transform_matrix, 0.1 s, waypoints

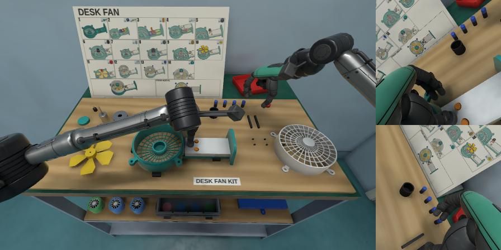R 569 -218 120, 0 0 -100, 82 58 0, 46, tips 15 16 124, 23 77 125, 6 77 125, -10 40 66, -21 40 60. L 465 -7 73, 0 0 -100, -100 0 0, 26, tips 15 -27 124, 24 -67 125, 6 -68 125, -10 -40 66, -21 -40 59. Base. Head 0 40. Camera 147 0 470, 66 0 -75, 0 -100 0
right matrix: -0.576 0.817 0.000 0.569 0.817 0.576 -0.001 -0.218 -0.001 -0.001 -1.000 0.120; gripper: 0.046; thumb: 0.015 0.016 0.124; index: 0.023 0.077 0.125; middle: 0.006 0.077 0.125; ring: -0.010 0.040 0.066; little: -0.021 0.040 0.060
left matrix: -0.005 -1.000 0.001 0.465 -1.000 0.005 -0.005 -0.007 0.005 -0.002 -1.000 0.073; gripper: 0.026; thumb: 0.015 -0.027 0.124; index: 0.024 -0.067 0.125; middle: 0.006 -0.068 0.125; ring: -0.010 -0.040 0.066; little: -0.021 -0.040 0.059
base: 0.000 0.000 0.000
head: 0.003 0.698

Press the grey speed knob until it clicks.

right matrix: -0.573 0.819 -0.006 0.570 0.819 0.573 -0.003 -0.219 0.001 -0.006 -1.000 0.119; index: 0.023 0.078 0.125; ring: -0.011 0.040 0.066
left matrix: -0.004 -1.000 0.000 0.466 -1.000 0.004 0.001 -0.005 -0.001 0.001 -1.000 0.062; gripper: 0.027; thumb: 0.015 -0.026 0.124; index: 0.024 -0.068 0.126; ring: -0.010 -0.041 0.065
base: 0.001 0.000 0.000
head: 0.004 0.694
